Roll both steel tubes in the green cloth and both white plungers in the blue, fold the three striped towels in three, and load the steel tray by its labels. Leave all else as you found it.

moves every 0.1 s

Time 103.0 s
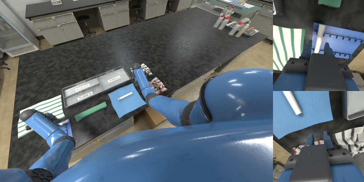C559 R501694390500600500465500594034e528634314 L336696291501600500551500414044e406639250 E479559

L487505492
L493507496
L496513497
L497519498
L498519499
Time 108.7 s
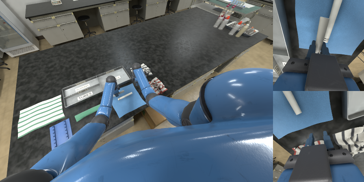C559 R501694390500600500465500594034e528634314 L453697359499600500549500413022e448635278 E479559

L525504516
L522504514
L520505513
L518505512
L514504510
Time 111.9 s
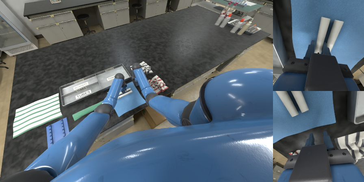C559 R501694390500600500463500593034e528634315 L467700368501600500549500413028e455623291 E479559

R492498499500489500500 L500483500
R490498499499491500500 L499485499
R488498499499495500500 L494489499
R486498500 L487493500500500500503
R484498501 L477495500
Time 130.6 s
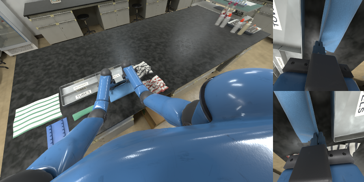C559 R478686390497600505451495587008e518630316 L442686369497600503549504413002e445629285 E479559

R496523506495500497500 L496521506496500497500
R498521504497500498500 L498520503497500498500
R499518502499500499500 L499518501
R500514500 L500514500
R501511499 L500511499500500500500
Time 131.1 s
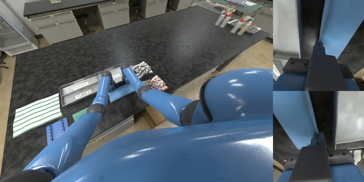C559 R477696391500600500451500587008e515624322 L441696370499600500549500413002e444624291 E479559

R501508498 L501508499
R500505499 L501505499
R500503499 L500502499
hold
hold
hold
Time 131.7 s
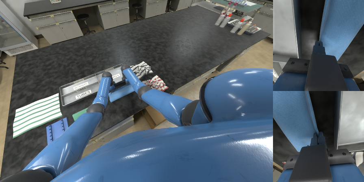C559 R477698391500600500451500587008e515624322 L441698370500600500549500413002e443624292 E479559

R500500501 L500500501500500500510
R499499502499500500509 L499499503500500500514
R499498503 L498499504
R499498503500500500517 L497498504500500500523
R499499502 L498498503
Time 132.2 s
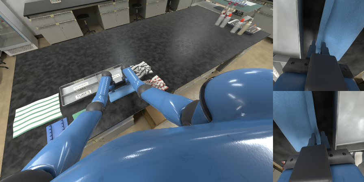C559 R477698392500600500451500587025e514622324 L440698371500600499549500413025e443621293 E479559

R499498501500500500511 L499498502500500500509
R499497500 L499497501
R499495500500500500503 L500496500500500500504
R500493500 L500493500
R500491500500500500504 L501490500500500500504
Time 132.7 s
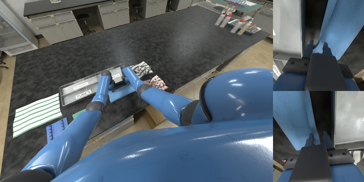C559 R476695393500600500451500587038e514622324 L440695372500600500549500413038e443621294 E479559

R500489499 L501488500
R500488498500500500505 L501488499500500500505
R501489497 L501490498
R501491497500500500508 L503491497500500500507
R503492492 L506492493
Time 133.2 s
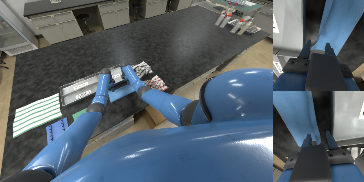C559 R476690391500600500451500587051e515624322 L441690371500600500549500413050e443623292 E479559

R505493486500500500507 L509493490500500500507
R506494482 L512494487
R507495481500500500504 L513494485500500500505
R507497482 L513497485
R506499484500500500503 L512500487500500500503
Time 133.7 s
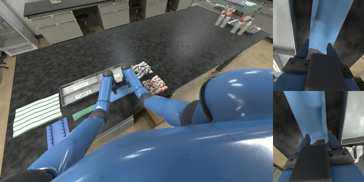C559 R480687382500600500451500587065e519633313 L448687364499600500549500413065e446630285 E479559

R506502484 L511502488
R506504484 L512504487
R505505485 L512505487
R505506486500500500503 L510505489500500500503
R504507488 L508506492
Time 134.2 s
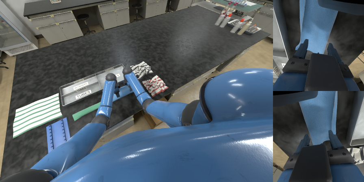C559 R483690374500600500451499587068e522638305 L453690357499600500549500413068e448635278 E479559

R503507492 L506507494
R501508497 L503509497
R500509499 L501509499
R500511499 L500510500
R501512499 L500512499
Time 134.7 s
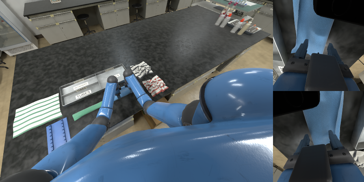C559 R483695372500600500451500587068e524640303 L455695356499600500549500413068e449636276 E479559

R501512500 L500512500
R500511500 L500511500
R500509500 L500509500
R500507500 L500507499
L500504500
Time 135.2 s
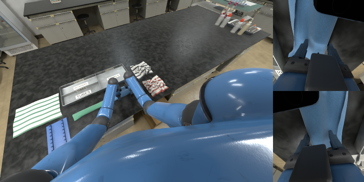C559 R483700372500600500451500587068e524640303 L455700356499600500549500413068e449636276 E479559

hold
hold
R500500499
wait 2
R500499500500500500497 L500500499500500500497
hold
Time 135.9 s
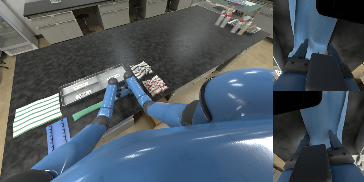C559 R483700372500600500451500587068e524640303 L455700356499600500549500413068e449636277 E479559

hold
R500500500500500500497 L500499500500500500497
hold
R500500500500500500497 L500499500500500500497
L500500500
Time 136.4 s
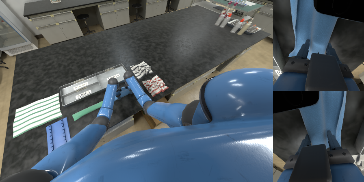C559 R483700372500600500451500587059e524640303 L455700356499600500549500413059e449636276 E479559

R500499500500500500497 L500500500500500500497
hold
R500500500500500500497 L500499500500500500497
hold
R500500500500500500497 L500500500500500500497
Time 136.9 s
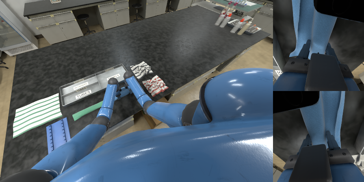C559 R483700372500600500451500587053e524640303 L455700356499600500549500413053e449636277 E479559

hold
R500500499500500500497 L500500500500500500497
hold
R500500500500500500497 L500500500500500500497
hold
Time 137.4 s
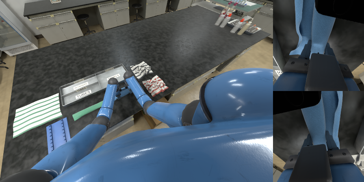C559 R483700373500600500451500587046e524640303 L455700356499600500549500413046e449636277 E479559

R500500500500500500497 L500500500500500500497
hold
hold
hold
hold
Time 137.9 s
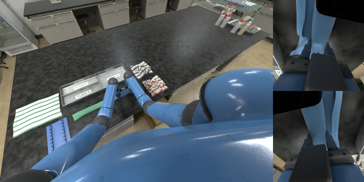C559 R483700373500600500451499587046e524640303 L455700356499600500549500413046e449636277 E479559

hold
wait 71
R501496499 L501496498
R501491497 L501492497
R501488496500500500497 L502488496500500500497
R502486494 L502486494
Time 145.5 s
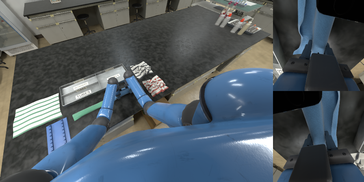C559 R484697371500600500451500587043e524641302 L455697355499600500549500413043e449637275 E479559

R502490496 L502490496
L501496498500500500497
R500500500499500500497
L499501501500500500497
R500500500500500500497
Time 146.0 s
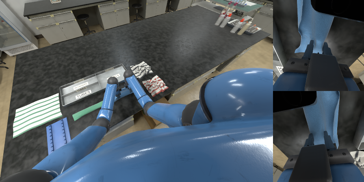C559 R484695370499600500451500587037e524641301 L455695354499600500549500413034e449637274 E479559

L500499500500500500497
R500500499500500500497
L501499500500500500497
R500500500500500500497 L500500500
L500500500500500500497
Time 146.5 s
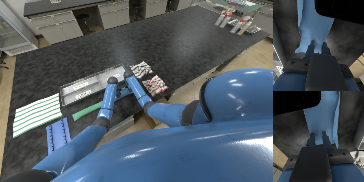C559 R484695370499600500451500587028e524641301 L456695354499600500549500413028e449637275 E479559

R500500500500500500497
L500499500500500500497
R500499499500500500497
L500500499500500500497
R500500500500500500497 L500500499
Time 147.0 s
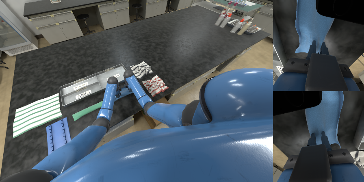C559 R484695370499600500451500587022e524641301 L455695354499600500549500413019e449637275 E479559

L500500500500500500497
R500500500500500500497
L500500500500500500497
R500500500500500500497
L500499500500500500497
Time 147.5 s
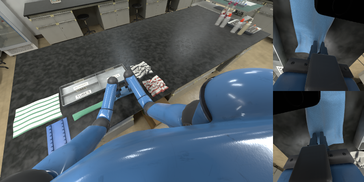C559 R484695370500600500451500587013e524641301 L455695354499600500549500413013e449637275 E479559

R500499500500500500497
L500500500500500500497
R500500500500500500497
L500500500500500500497
R500500499500500500497
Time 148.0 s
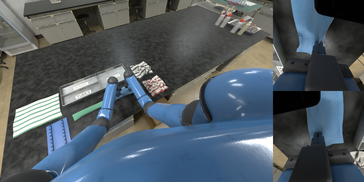C559 R484695370500600500451500587005e524641302 L455694354499600500549500413003e449637275 E479559

hold
hold
hold
L500500499500500500507
hold
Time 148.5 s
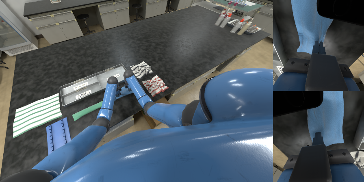C559 R484695370500600500451500587000e524641301 L455694354499600500549500413003e449637275 E479559

R500499500500500500511 L500501499500500500510
L500500500500500500508
R500499500500500500526 L500499501500500500513
R500499500
R500498500500500500540 L500499501500500499527
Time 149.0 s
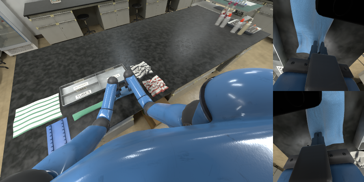C559 R484695370500600500451500587010e524641301 L455695354499600500549500413012e449637275 E479559

R500498500 L500498501
R500498500500500500528 L500498500500500500540
R500497500 L500497500500500500528
R501496500501500500512 L500497500500500500525
R501496500 L500496500
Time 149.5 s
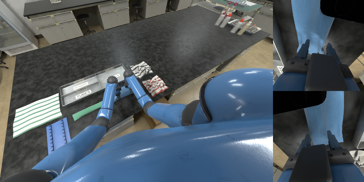C559 R484693370500600500451500587065e525641301 L455693355500600500549500413065e449637275 E479559

R500497499500500500507 L500496500500500500507
R500497499 L500497500
R500497499 L500497500
hold
hold
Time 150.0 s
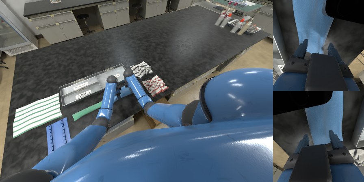C559 R484692370500600500451500587072e525641301 L455692355500600500549500413072e449637275 E479559

L500500500
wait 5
R499500500
hold
hold
hold
R500501500 L500502499
R500504500 L500504499
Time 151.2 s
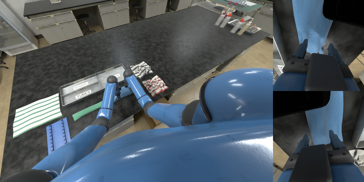C559 R484693370500600500451500587072e524641301 L455693354500600500549500413072e449637275 E479559

R501506500 L500506500
R501507500500501500500 L500507500
R500507499 L501507500500501500500
R500508499500501500497 L501508500500501500497
R501508499500501500497 L501508500
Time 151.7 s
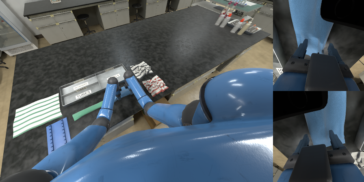C559 R484697370500600500452500588072e525641301 L456697355500600499548500412072e449637275 E479559

R501508500 L501508500500501500500
R500507500 L501507500
R500506500500501500500 L500506500
R500505500 L500505500
R500504500 L500504500501501500500
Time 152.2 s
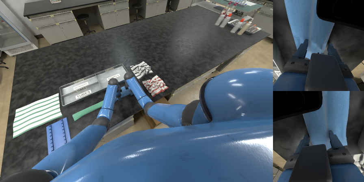C559 R484700370500600500453500588069e525641301 L456700355500600500547500412069e449637275 E479559

hold
L500500500500500500500
hold
L500500500
hold
R500500499500500500495 L500500499500500500495
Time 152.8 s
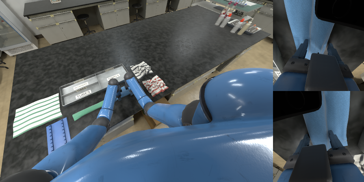C559 R484701370500600500453500588069e525641301 L456701355500600500547500412069e449637275 E479559

hold
hold
R500500500500500500495
hold
R501499500500500500495 L500500500500500500495
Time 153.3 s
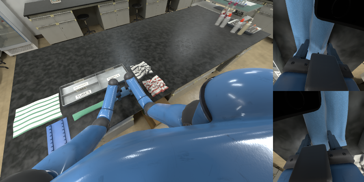C559 R484701370500600500453500588054e525641301 L456701355500600500547500412059e449637275 E479559

hold
R500500500500500500495 L501499500500500500495
hold
R500500500500500500495 L500500500500500500495
hold
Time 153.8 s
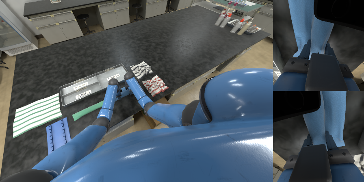C559 R484701370500600500453500588046e525641301 L456701355500600500547500412049e449637275 E479559

R500500499500500500495 L500500500500500500495
hold
R500501499500500500495 L500500499500500500495
hold
L500501500500500500495
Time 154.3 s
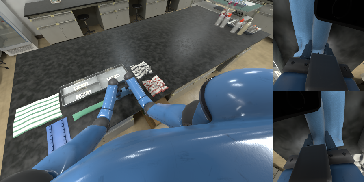C559 R484700370500600500453500588043e525641301 L456700355500600500547500412041e449637276 E479559

hold
R500502500500500500495 L500501501500500500495
hold
R500503500500500499495 L500501500500500500495
hold
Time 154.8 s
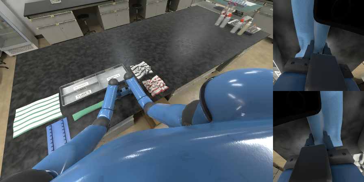C559 R484700370500600500453500588035e525641301 L456701355500600500547500412032e449637275 E479559

R500503500500500500495 L499501500500500500495
hold
R501503500499500500495 L500501500500500500495
hold
R501502500500500500495 L500499500499500500495
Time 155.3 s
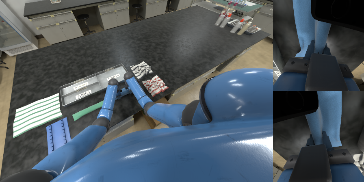C559 R484700370500600500453500588029e525641301 L456700355500600500547500412029e449637275 E479559

R501500500 L500498500
R501499500500500500495 L500497501
R501497500 L500495501
R500495499 L500494500
R500494499 L499494500
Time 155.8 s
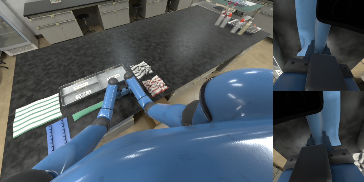C559 R484698370500600500453500588029e525641301 L456698355500600499547499412029e449637275 E479559

R500495500500500500500 L499495500
R500495500 L500495500
R500495500 L500495500
R500496500 L500496500
R500497500 L500496500
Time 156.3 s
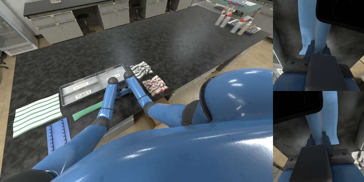C559 R484696370500600500453500588028e525641301 L456696355500600499547499412029e449637275 E479559

R500497500
hold
L500499500
hold
hold
R501496498 L500496498501499500500
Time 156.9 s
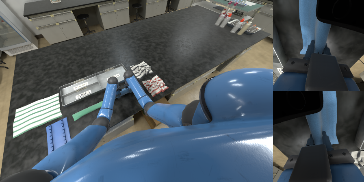C559 R484696370500600500453500588028e525641301 L456696355500600499547499412029e449637275 E479559

R501492498501499500500 L501492497
R501490497501498500500 L502490495501499501500
R502489496501498501500 L502488494501498501500
R502488495501498501500 L502488494502498501500
R502488494502499501500 L502488493502499501500
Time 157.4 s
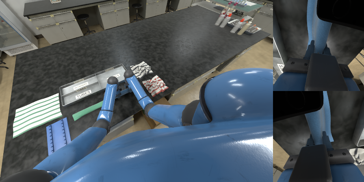C559 R485691368499600502451498587028e526642299 L457691352499600502549502413029e450639272 E479559

R503487492502500501500 L503487490502499501500
R504487489502500501500 L504487488502500502500
R505486486503500502504 L504486485503500502500
R505486483504500502500 L505486483503500502500
R505488482504500502500 L505488482503500502500
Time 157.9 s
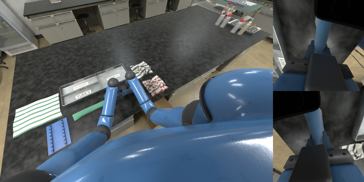C559 R487683362496600508451491587028e530646291 L459683346496600507550508414029e451643264 E479559

R503490481503500502500 L503490481503500502500
R499492479503500502500 L499493479503500502500
R495495477503500501500 L495495477503500502500
R490496474503500501500 L489496474503500502500
R484496470502500502500 L484496470503500501500
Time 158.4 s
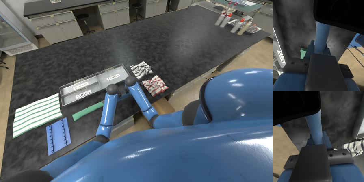C559 R485680350493599514451484586028e534649281 L457680334492599514549516414029e449648251 E479559

R480497468502500502500 L480497468502500501500
R478498468502500501500 L478498468501500502500
R476499470 L476499470501500501500
R475499472 L475499472
R474500472 L474500472
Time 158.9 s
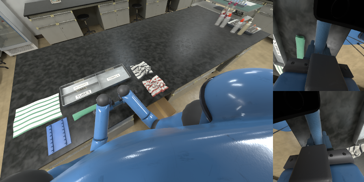C559 R473679333491598517451481585028e534650275 L445679317491598517549519415029e446651233 E479559

R473500472 L473500472
R471500472 L471500472500500501500
R470500472 L470500472
R470500473 L470500473
R471501475 L471500474
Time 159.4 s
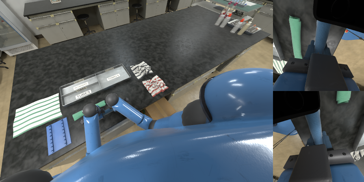C559 R457679318491598517452481585028e529649274 L429679302491598517549519415029e446651219 E479559

R472501477 L472500477
R474500479 L474501479
R476500482 L476501481
R478501484 L478500484
R479501485 L479500485499500501500
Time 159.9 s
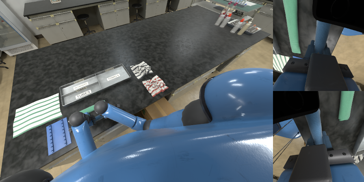C559 R443679307491598517452481585028e520647273 L415679291491598517549519415029e451650213 E479559

R479501486 L479501485
R480500487499499500500 L481501486499499500500
R483501488 L483501487
R486502490 L486501490499500500500
R490502492 L489502493
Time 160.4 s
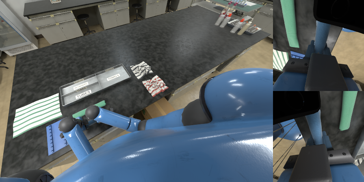C559 R433680300491598516451482585028e513645273 L406680284491598515549518415029e454650213 E479559

R493502496499500500500 L493503497
R496504501 L496504500
R495506505500500500500 L495506505500500500500
R494509508 L493509508
R493510510 L493510509
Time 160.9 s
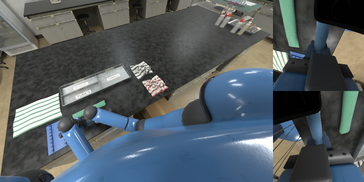C559 R430683301491599515451483586027e510644273 L402683285491598515549517414029e453650216 E479559

R493510510 L493511510
R494511510501500501500 L494511510
R494511510 L495510510501500501500
R495511510502500501500 L495511510502500501500
R495510510503500501500 L495511510503500501500
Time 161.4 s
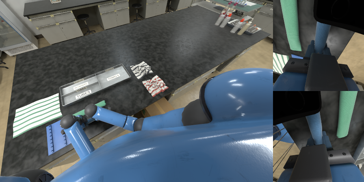C559 R426690306491598516451481585027e508643275 L399690290491598516549519415029e451651219 E479559

R495510509503500502500 L495510509503500502500
R495511509503500502500 L495510509503500502500
R495510508503500502500 L495510508503500502500
R495509508503500502500 L495509508503500502500
R496508507504500502500 L496508507504500502500
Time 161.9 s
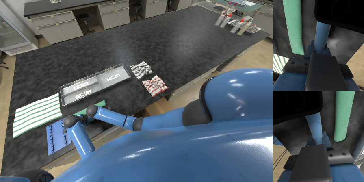C559 R424696311488597522452475584027e508642276 L396696295487597522548525416029e450651219 E479559

R497506507504500502500 L497506507504500502500
R497505506504500502500 L497505506504500502504
R497504506504501503500 L497504506504500502500
R497503505503500503500 L497503505503500502500
R498502504502500502500 L498502503502500502500
